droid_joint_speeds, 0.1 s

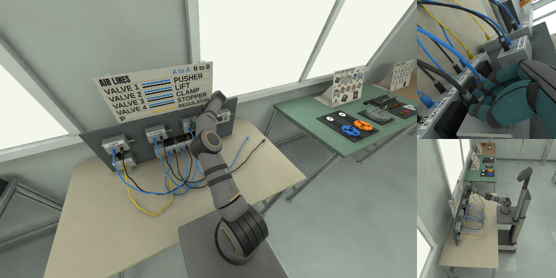R joints -10 65 -66 56 96 101 -132, 599 -49 225, 27 5 -96, -1 100 5, 6, tips 17 30 104, 23 49 106, 7 49 105. Torso joints 585. Base. Camera 12 127 759, 64 -28 -72, -40 -92 0

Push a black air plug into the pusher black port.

[-0.30, -0.17, -0.08, 0.60, -0.04, -0.09, -0.16, 1.00, 0.000, 0.000, 0.000, 0.000, 0.000, 0.000, 0.000, 0.000, 0.000, 0.000, 0.000, 0.000, 0.00]
